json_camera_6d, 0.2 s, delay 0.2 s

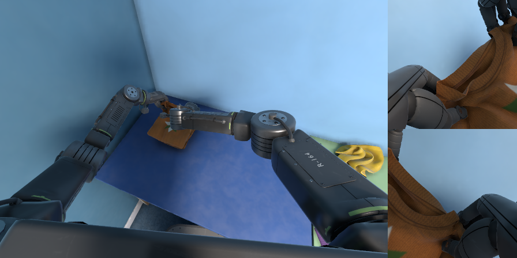R -22 -63 749, 2 36 93, 36 -88 32, 0, tips 12 36 103, 18 48 106, 4 49 106, -11 40 103, -23 42 92. L -140 -108 784, 23 47 85, -70 69 -18, 0, tips 19 -37 103, 18 -52 107, 3 -46 105, -11 -41 103, -23 -43 92. Base. Head 5 54. Camera 1485, 0 -58 -81
{"right": {"position": [-0.022, -0.063, 0.749], "rotation": [-0.934, -0.327, 0.147, 0.358, -0.876, 0.324], "gripper": 0.000, "thumb": [0.012, 0.036, 0.103], "index": [0.018, 0.048, 0.106], "middle": [0.004, 0.049, 0.106], "ring": [-0.011, 0.040, 0.103], "little": [-0.023, 0.042, 0.092]}, "left": {"position": [-0.140, -0.108, 0.784], "rotation": [0.672, 0.557, -0.489, -0.703, 0.687, -0.183], "gripper": 0.000, "thumb": [0.019, -0.037, 0.103], "index": [0.018, -0.052, 0.107], "middle": [0.003, -0.046, 0.105], "ring": [-0.011, -0.041, 0.103], "little": [-0.023, -0.043, 0.092]}, "base": [0.000, 0.000, 0.000], "head": [0.080, 0.949]}

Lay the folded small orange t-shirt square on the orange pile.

{"right": {"position": [-0.015, -0.061, 0.776], "rotation": [-0.933, -0.328, 0.146, 0.358, -0.876, 0.322], "gripper": 0.000, "thumb": [0.018, 0.068, 0.083], "index": [0.016, 0.025, 0.095], "middle": [0.004, 0.037, 0.099], "ring": [-0.011, 0.040, 0.102], "little": [-0.023, 0.042, 0.092]}, "left": {"position": [-0.134, -0.108, 0.811], "rotation": [0.673, 0.558, -0.485, -0.703, 0.687, -0.184], "gripper": 0.000, "thumb": [0.019, -0.069, 0.082], "index": [0.016, -0.027, 0.095], "middle": [0.004, -0.035, 0.099], "ring": [-0.011, -0.042, 0.102], "little": [-0.023, -0.043, 0.092]}, "base": [0.000, 0.000, 0.000], "head": [0.080, 0.948]}
